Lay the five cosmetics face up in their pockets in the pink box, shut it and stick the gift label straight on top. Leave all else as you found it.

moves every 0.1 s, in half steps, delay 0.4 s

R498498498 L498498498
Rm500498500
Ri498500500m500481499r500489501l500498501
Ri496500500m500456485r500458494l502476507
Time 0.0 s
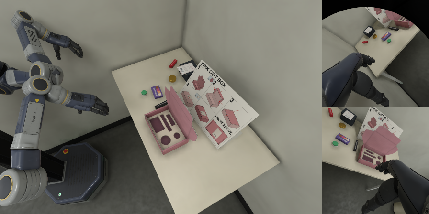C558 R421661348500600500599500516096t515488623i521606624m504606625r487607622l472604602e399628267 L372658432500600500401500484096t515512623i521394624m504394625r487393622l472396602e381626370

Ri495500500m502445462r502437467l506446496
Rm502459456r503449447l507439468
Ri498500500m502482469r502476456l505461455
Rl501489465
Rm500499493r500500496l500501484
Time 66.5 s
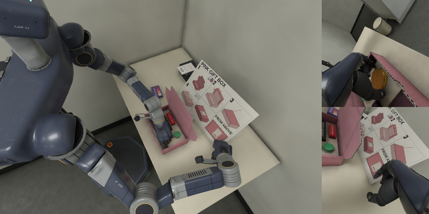C558 R560699311502600509525491596027t515518624i515576625m506544574r490540566l479539560e483660258 L503720336526596507481498598043t515493624i515412625m506456574r490459564l478461558e446682423

L496454504t501505500i500496500
L493440518498498502500t501514500i500487500
L486438541498498504500t500519498i500482498e501484530
L477460573498498506500t500514498i500487498
L470486599498496508500
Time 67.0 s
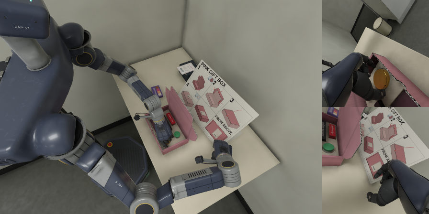C558 R560699311502600509525491596027t515518624i515576625m506544574r490540566l479539560e483660258 L502715336526596507481498598044t515493624i515413625m506456574r490460566l479461559e448681424

L467496608496496508500
L467498608496496508500e416506544
L467500608498496510500
L467502610498496510500
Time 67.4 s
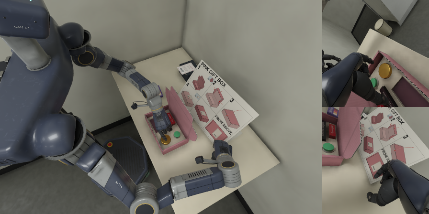C558 R560699311502600509525491596027t515518624i515576625m506544574r490540566l479539560e483660258 L498706351522597506479499598070t515511623i515395624m506456574r490460566l479461559e440681432

L467502610498498510500
L467502610498498510500
L469502609498496510500
L473504609499496512500
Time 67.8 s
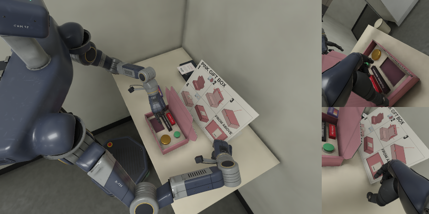C558 R560699311502600509525491596027t515518624i515576625m506544574r490540566l479539560e483659258 L491706374517599503476501597071t515512623i515394624m506456574r490460566l479461559e420682440

L481508611499496512500
L491514611499496512500
L517520603498496510500e511472534
L538526588498496510500e538470536
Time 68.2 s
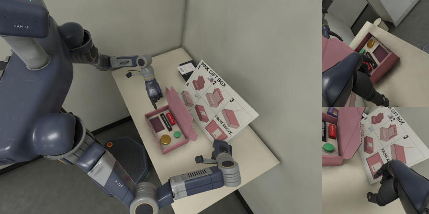C558 R560699312502600509525491596027t515518624i515576625m506544574r490540566l479539560e483659258 L484706398509600502473501596071t515512623i515394624m506456574r490460566l479461559e406679445

L535536559498496506500
L519540529498498502500
L504526508
L498506500
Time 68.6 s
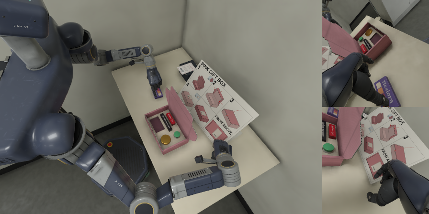C558 R560699312502600509525491596027t515518624i515576625m506544574r490540566l479539560e483659258 L487711421501600500470501595071t515512623i515394624m506456574r490460566l479461559e407674451

hold
hold
hold
hold
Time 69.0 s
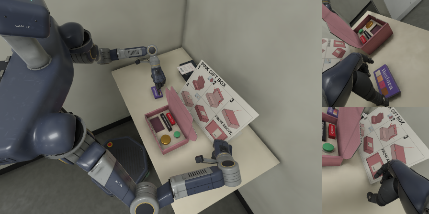C558 R560699312502600509525491596027t515518624i515576625m506544574r490540566l479539560e483659258 L490717425500600499469501595071t515512623i515394624m506456574r490460566l479461559e409674451

L498500496
L500500496
hold
hold
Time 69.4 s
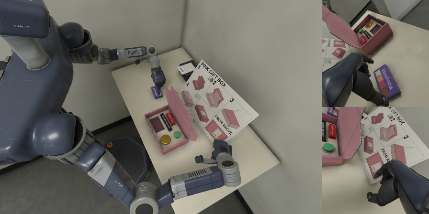C558 R560699312502600509525491596027t515518624i515576625m506544574r490540566l479539560e483659258 L490716425500600499469501595071t515512623i515394624m506456574r490460566l479461559e409674451

hold
hold
hold
hold
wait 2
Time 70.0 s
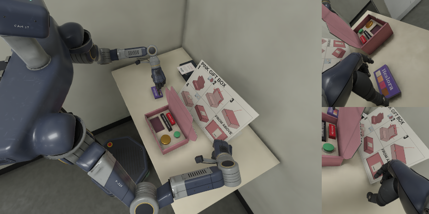C558 R560699312502600509525491596027t515518624i515576625m506544574r490540566l479539560e483659258 L490717424500600499469501595071t515512623i515394624m506456574r490460566l479461559e410674451

hold
L496518498
L496538500
L498540500
L498534500
L498528500
L498520500
L498510498
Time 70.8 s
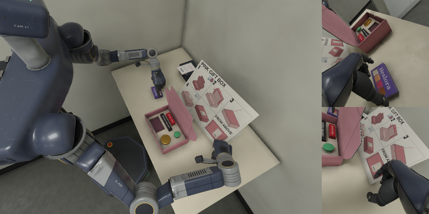C558 R560699312502600509525491596027t515518624i515576625m506544574r490540566l479539560e483659258 L490723424500600499469501595071t515512623i515394624m506456574r490460566l479461559e409676449

L498502498500500498500
hold
hold
Lt500490502i500510502
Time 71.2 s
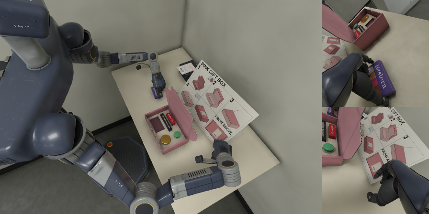C558 R560699312502600509525491596027t515518624i515576625m506544574r490540566l479539560e483659258 L490728424500600499469501595071t515512623i515394624m506456574r490460566l479461559e409677447

Lt500489502i500511502
Li500509501
Lt500494501i500505501
Lt500490502i500510503m500500497r500500498l500500498
Lt500489502i500512503r500500497
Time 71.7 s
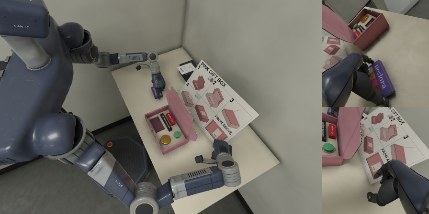C558 R560699312502600509525491596027t515518624i515576625m506544574r490540566l479539560e483659258 L490728424501600499469501595065t515508624i515399625m506456574r490460566l479461559e409677447

L498496500m500500497l501500497
L498480500m500500497r500500497e503490512
L498458500i500511502m500500497r500500497l501500498
L498434500m500500497r500500497l500500498
L498424500
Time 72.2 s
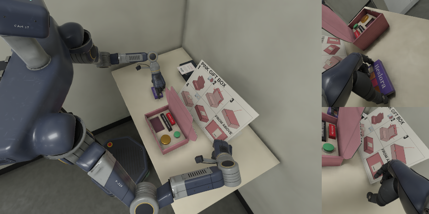C558 R560699312502600509525491596027t515518624i515576625m506544574r490540566l479539560e483659258 L490728424501600499469502595064t515507624i515400625m506456571r490460564l479461558e409677447

L498450498m500500497r500500497l500500498
hold
L498498500t500488502m500500497r500499497l500499498
hold
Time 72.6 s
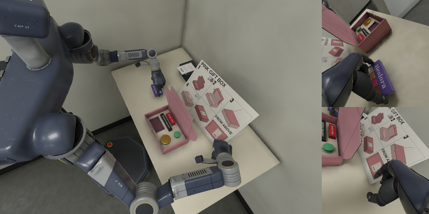C558 R560699312502600509525491596027t515518624i515576625m506544574r490540566l479539560e483660258 L490717425501600499469501595064t515507624i515400625m506456568r490460561l479461555e409674451

Lm500499498l500499498
Lr499499499l500499499
L483490481500498500500
L458476450502496500500e465512486
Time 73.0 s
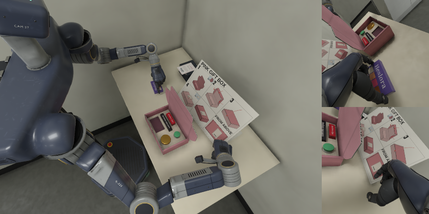C558 R560699312502600509525491596027t515518624i515576625m506544574r490540566l479539560e483659258 L490713424501600499469501595064t515507624i515400625m506456565r491460558l479460553e409673452

L451466426502494498500r500498499e461516480
L462460416502494498500e479516481
L482466409500494500500e507514484
L504480404500494500500e531514487
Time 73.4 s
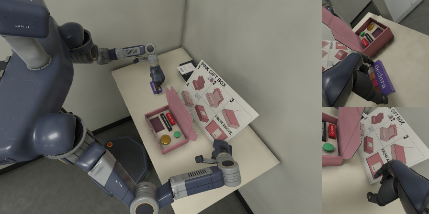C558 R560699312502600509525491596027t515518624i515576625m506544574r490540566l479539560e483659258 L486711419501600499468501595064t515507624i515400625m506455563r490459557l478459551e405675450

L516490399500494498500
L520494397500494498500
L520496399500494498500
L518496399500494498500
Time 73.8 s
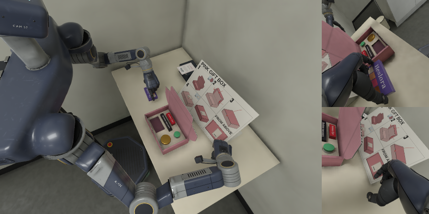C558 R560699311502600509525491596027t515518624i515576625m506544574r490540566l479539560e483659258 L482704400502600501463500593064t515507624i515400625m506455563r490457556l478459551e406678446

L518498401500494498500
L518506407502494498500
L515520427
L508540458500498498500
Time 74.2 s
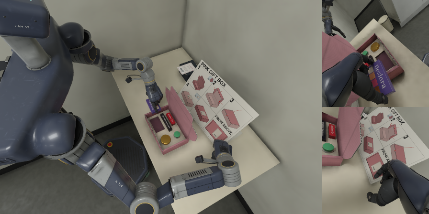C558 R560699312502600509525491596027t515518624i515576625m506544574r490540566l479539560e483659258 L487703377503600501459500591064t515507624i515400625m506455563r490457556l478459551e419682441

L503552484e483512487
L498552498e474512491
L498540502e478508495
L498518500e490504498
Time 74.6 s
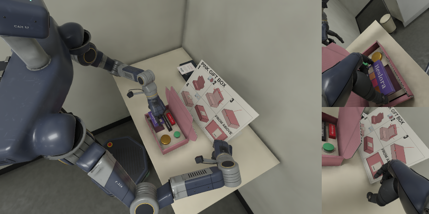C558 R560699311502600509525491596027t515518624i515576625m506544574r490540566l479539560e483659258 L490708361503600503457499590064t515507624i515400625m506455563r490457556l478459551e428684434

Le498502500
hold
hold
hold
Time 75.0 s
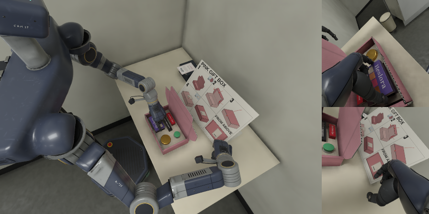C558 R560699311502600509525491596027t515518624i515576625m506544574r490540566l479539560e483659258 L491716360504600502456500590064t515507624i515400625m506455563r490457556l478459551e424686433

hold
L496500504
hold
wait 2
L498506500496500500500
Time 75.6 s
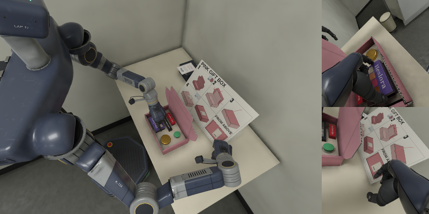C558 R560699311502600509525491596027t515518624i515576625m506544574r490540566l479539560e483659258 L490716360504600502456500590064t515507624i515400625m506455563r490457556l478459551e424686433

L496512500492500502500
L496512500
L498510500498500500500
L498508500
L498508502t500491502i500508502
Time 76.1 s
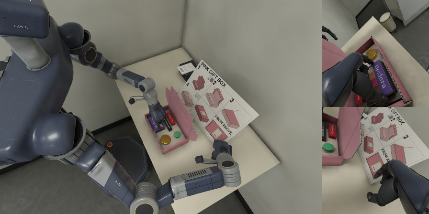C558 R560699311502600509525491596027t515518624i515576625m506544574r490540566l479539560e483659258 L490718360503600500456501590064t515507624i515400625m506455563r490457556l478459551e422686433

Lt500497501i500503501
Lt500501500i500499500
Lt500502500i500499500
Lt500503500i500498500
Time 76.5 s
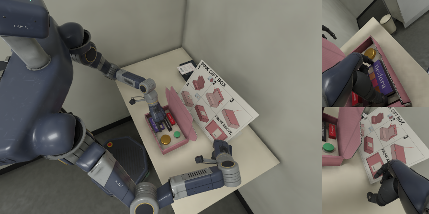C558 R560699311502600509525491596027t515518624i515576625m506544574r490540566l479539560e483659258 L490720360503600498456503590064t515507624i515400625m506455563r490457556l478459551e421687432

Lt500503499i500497499
Lt501503499i501497499m500501505r500502504l500501502
Lt501502500i501496499m500500506r500501504l500502505
Li500497499m500500506r500502507l500501504
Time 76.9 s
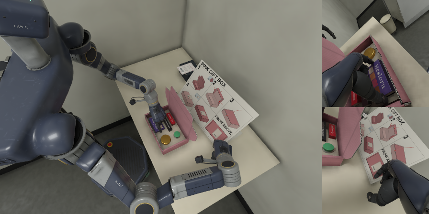C558 R560699311502600509525491596027t515518624i515576625m506544574r490540566l479539560e483659258 L490720360503600498456503590068t515510624i515397625m506455563r490457556l478459551e421687432

Lt500499500i500499499m500500506
Li500501500m500501505r500500503l501500502
Lr500500502
Lr500500502l500500502
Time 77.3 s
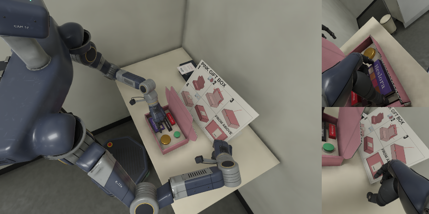C558 R560699311502600509525491596027t515518624i515576625m506544574r490540566l479539560e483659258 L490720360503600498456503590072t515512623i515395624m506456568r490458559l478460555e421687432

Ll500500502
Lr500500502
hold
Ll500501501
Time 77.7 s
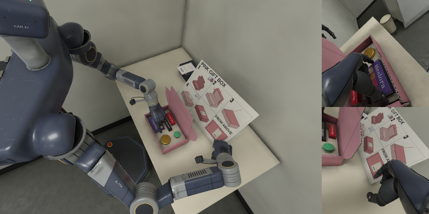C558 R560699311502600509525491596027t515518624i515576625m506544574r490540566l479539560e483659258 L490720360503600498456503590070t515511623i515395624m506457574r490459565l478460558e421687432

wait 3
Lt500500499
Lt500502499
Lt500498501i500507502
Lt500497502i500511502
hold
Lt500495502i500504501
Lt500489503i500506502m500500499r500500498l501499499
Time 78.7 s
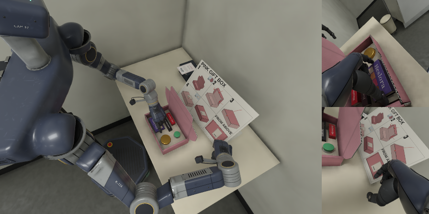C558 R560699311502600509525491596027t515518624i515576625m506544574r490540566l479539560e483659258 L490720360503600498456503590070t515511622i515395624m506457574r490459566l478461560e421687432

Lt500485503i500512502m500500497r500500497l501499497
Lt500486503i500514502
Lm500500497r500500497l501500497
L500500502m500500497r500500497
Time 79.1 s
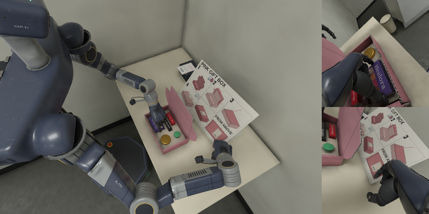C558 R560699311502600509525491596027t515518624i515576625m506544574r490540566l479539560e483659258 L490720360503600498456503590067t515510624i515400625m506457574r490459566l478461560e421687432

Lm500500497l500500498
Lt499490502i500510502r500500498
Lt500496501i500504501m500500501r500500501
Lt500501500i500499500m500500502l500500501
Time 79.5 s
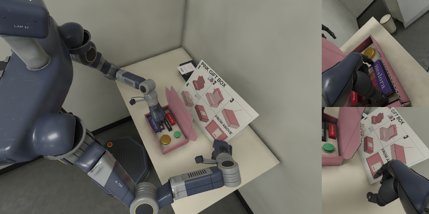C558 R560699311502600509525491596027t515518624i515576625m506544574r490540566l479539560e483659258 L490720360503600498456503590065t515509624i515401625m506457570r490459563l479460556e421687432

Lt500502499i500498500
Lt500503499i500497500
Li500497499
L498498502i500497499m500500502r500500502l500500502
Lm500500503
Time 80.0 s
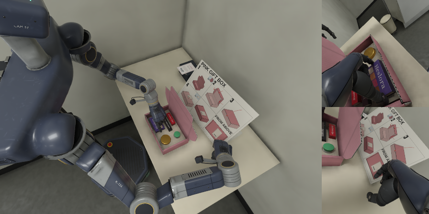C558 R560699311502600509525491596027t515518624i515576625m506544574r490540566l479539560e483659258 L491720360503600498456503590068t515510624i515399625m506457570r490460562l479460555e421687432

Li500496499m500500503r500500502l501501502
Li500498499m500500502r500500502l500500502
Lt500499500
L498500500t500499500m500500501l500500501
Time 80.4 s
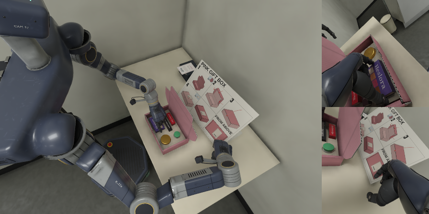C558 R560699311502600509525491596027t515518624i515576625m506544574r490540566l479539560e483659258 L491720360503600498456503590070t515512623i515397624m506457572r490460564l478460557e421687432

Lt499500500
Lt500501500
hold
hold
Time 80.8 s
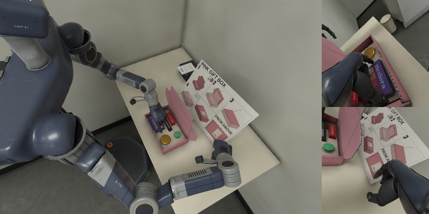C558 R560699311502600509525491596027t515518624i515576625m506544574r490540566l479539560e483659258 L491720360503600498456503590070t515511623i515395624m506457574r490460566l479461559e421687432

hold
hold
hold
hold
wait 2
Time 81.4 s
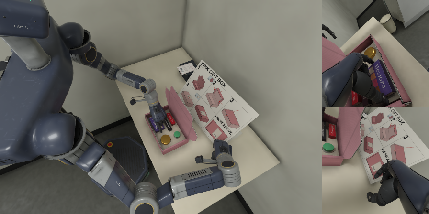C558 R560699311502600509525491596027t515518624i515576625m506544574r490540566l479539560e483659258 L491720360503600498456503590071t515512623i515395624m506457574r490460566l479461559e421687432

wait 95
Lt500497501i500507502
Lt500496501i500511502
Lt500496501
Lt500498501i500503501
Lt500493502i500506502m500500499r500500499
Lt500488503i500511502m500500497r500500497l501500497
Lt500487503i500513502
L500500502t500487503i500513502m500500497r500500497
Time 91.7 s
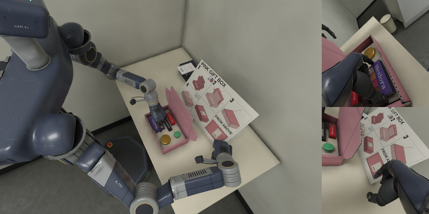C558 R560699311502600509525491596027t515518624i515576625m506544574r490540566l479539560e483659258 L491720360503600498456503590067t515511623i515401625m506457574r490460566l479461559e421687432

Lm500500497r500500497l500500498
L500500502m500500497l500500498
L502500502m500500497r499500497l500499498
L500498502
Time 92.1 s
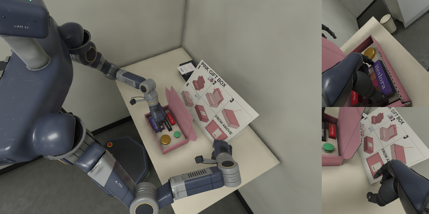C558 R560699311502600509525491596027t515518624i515576625m506544574r490540566l479539560e483659258 L491720360503600498456503590065t515510624i515402625m506457571r491460563l479461556e421687432

Lt500490502i500510501m500500498r500500498l500500498
Lt500496501i500504501m500500501r501500500l500501500
Lt500501500i500499500r501500501l500501501
Lt500502499i500498500
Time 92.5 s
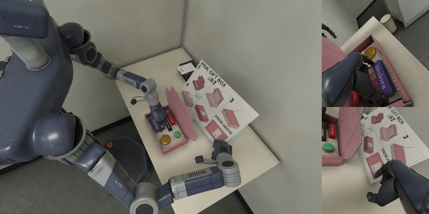C558 R560699311502600509525491596027t515518624i515576625m506544574r490540566l479539560e483659258 L491720361503600498456503590065t515510624i515402625m506457567r490460559l479460554e422686432

Lt500503499i500497500
Li500497499
hold
hold
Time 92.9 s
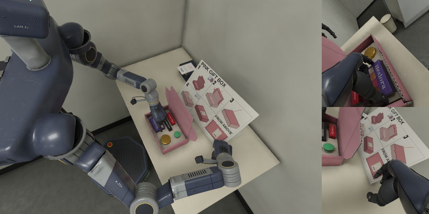C558 R560699311502600509525491596027t515518624i515576625m506544574r490540566l479539560e483659258 L491720361503600498456503590068t515511623i515400625m506457568r491460560l479461554e422686432

Lt500502499
Li500496499
Li500495498
hold
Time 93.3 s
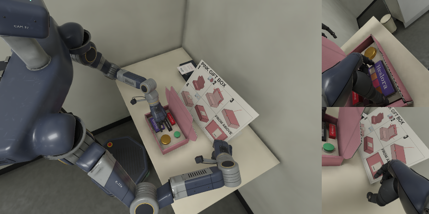C558 R560699311502600509525491596027t515518624i515576625m506544574r490540566l479539560e483659258 L492720361503600498456503590069t515513623i515400625m506457568r491460560l479461555e422686432

Li500498500
hold
hold
Lt501502499
hold
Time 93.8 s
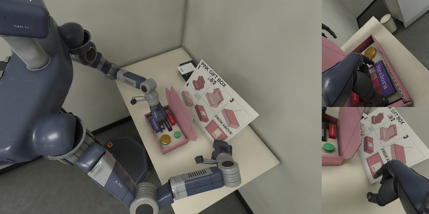C558 R560699311502600509525491596027t515518624i515576625m506544574r490540566l479539560e483659258 L491720361503600498456503590070t515513622i515399625m506457568r491460560l479461555e422686432

hold
Lt502501499
Lt503501499
Lt503499500
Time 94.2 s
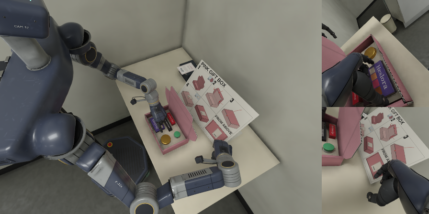C558 R560699311502600509525491596027t515518624i515576625m506544574r490540566l479539560e483659258 L492720361503600498456503590071t515513622i515396624m506457568r491460560l479461555e422686432

Lt502498501
Lt502497501
Lt498499502i500499500m500500501r500500501l500500501
Lt497501501m500500503r499500502l501500502
Li500499500m500500504l500499503
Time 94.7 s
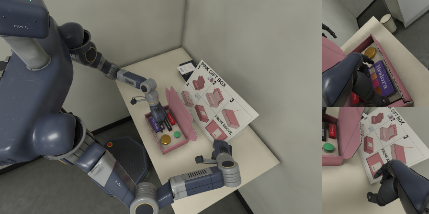C558 R560699311502600509525491596027t515518624i515576625m506544574r490540566l479539560e483659258 L491720361503600498456503590070t518512622i515396624m506457568r491460560l479461555e422686432

Lm500500504r499500502l500499503
Lt499500500r500500502l500500502
Lm500500502r500500502
Lr500500502l500500501
